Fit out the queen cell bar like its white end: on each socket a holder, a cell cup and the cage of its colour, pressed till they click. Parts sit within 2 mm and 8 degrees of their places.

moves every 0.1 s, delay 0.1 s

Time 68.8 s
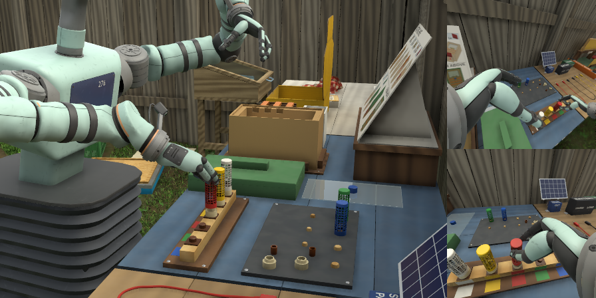C516 R494593517549572548570500429009t513523604i513554605m505537555e399548467 L512537582463563431408487538081t513510603i518411604m503411605e502546684

hold
hold
hold
R499499500t500503499i501496499
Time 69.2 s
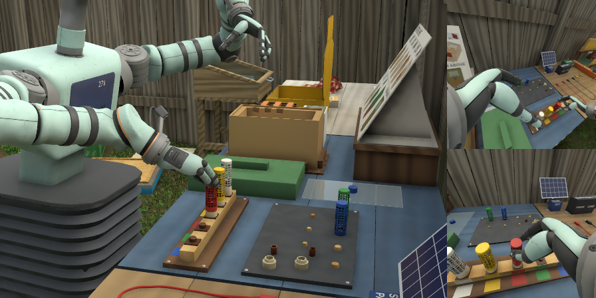C516 R494594517549572548570500429010t512523604i513554605m505537555e399548467 L512537582463563431408487538081t513510603i518411604m503411605e502546684

Rt501500500i500499500
Rt500499500i500501500
Rt500499500i500502500
Rt500498500i500503500
Rt500497500i500503500
Ri500504500m500500501
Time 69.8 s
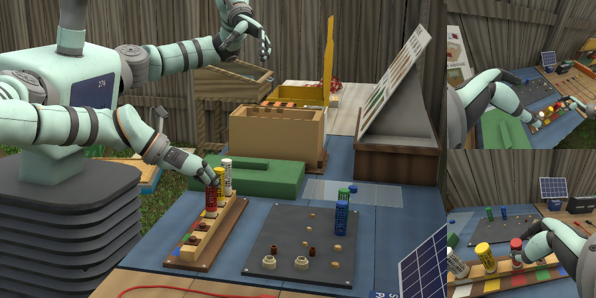C516 R494594517549572548570500429013t513521604i513557606m505537555e399548467 L512537582463563431408487538081t513510603i518411604m503411605e502546684

Rm500500504
Rm500500505
Rm500500505
R499492501m500499503
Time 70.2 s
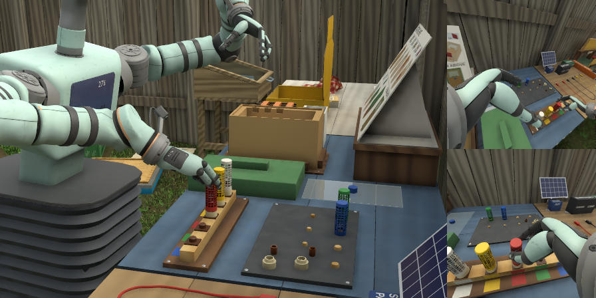C516 R494594517549572548570500429017t513519604i513560606m505536559e399548467 L512537582463563431408487538081t513510603i518411604m503411605e502546684

R499482501m500500502
R499481501
R499489501m500501501
R499496501
